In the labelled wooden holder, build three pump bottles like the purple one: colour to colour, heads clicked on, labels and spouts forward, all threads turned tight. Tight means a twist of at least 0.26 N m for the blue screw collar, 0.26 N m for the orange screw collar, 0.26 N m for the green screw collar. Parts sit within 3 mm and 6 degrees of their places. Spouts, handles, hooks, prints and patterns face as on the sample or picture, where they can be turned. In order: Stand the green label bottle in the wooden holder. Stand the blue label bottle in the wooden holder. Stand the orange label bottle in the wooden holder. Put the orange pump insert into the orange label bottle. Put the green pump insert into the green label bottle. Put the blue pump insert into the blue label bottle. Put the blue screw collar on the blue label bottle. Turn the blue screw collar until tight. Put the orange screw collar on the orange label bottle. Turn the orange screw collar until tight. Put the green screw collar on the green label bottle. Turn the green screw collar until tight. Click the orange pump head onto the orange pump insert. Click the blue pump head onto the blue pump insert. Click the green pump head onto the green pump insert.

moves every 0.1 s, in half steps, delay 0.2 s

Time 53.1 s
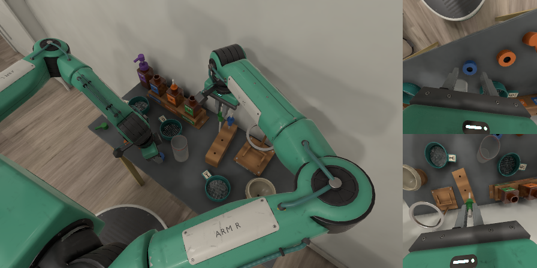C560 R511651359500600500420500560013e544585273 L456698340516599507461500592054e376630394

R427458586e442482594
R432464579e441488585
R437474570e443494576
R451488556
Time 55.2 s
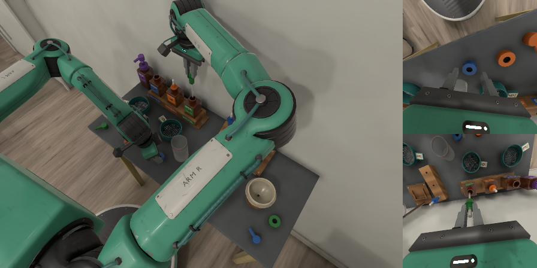C560 R489643388500600500420500560013e525581302 L456698340516598507461500592054e376630394

R499572499
R496584499501500501500e506538511
R497576497
R499560499
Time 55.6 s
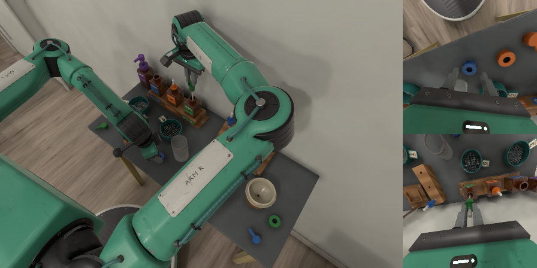C560 R489658388500600500420500560013e526588303 L456698340516599507461500592054e376630394

R499546499
R499536499
R497530497
R497524497
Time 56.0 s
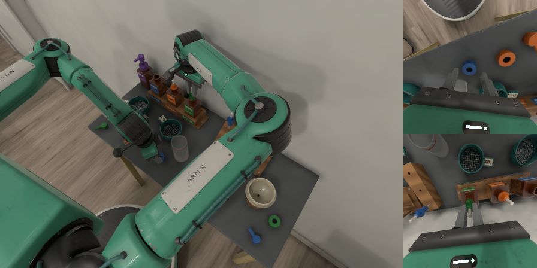C560 R489669388499600501420499560013e527593305 L456698340516598507461500592054e376630394

R499514499
hold
R499500499
hold
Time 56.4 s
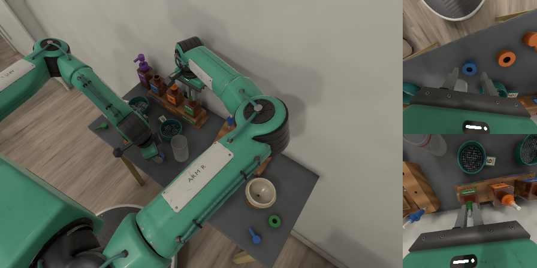C560 R489673388500600501420499560013e527595305 L456698340516598507461500592054e376630394

hold
R499500499501500499515
hold
R499498499500500500500
hold
R499486499
